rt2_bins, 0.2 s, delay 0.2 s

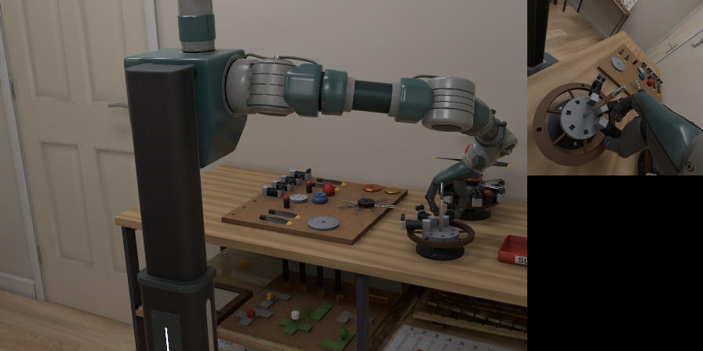R 461 -441 84, 5 1 -100, 5 100 1, 34, tips 14 22 124, 23 71 125, 7 71 125, -10 41 58, -22 40 52. Base. Camera -1135 -737 695, 85 43 -30, 43 -90 -5

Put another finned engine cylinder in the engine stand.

0 129 128 149 128 128 128 160 128 128 128 128 128 128 128 128 128 128 128 129 128 128 128 128 128 128
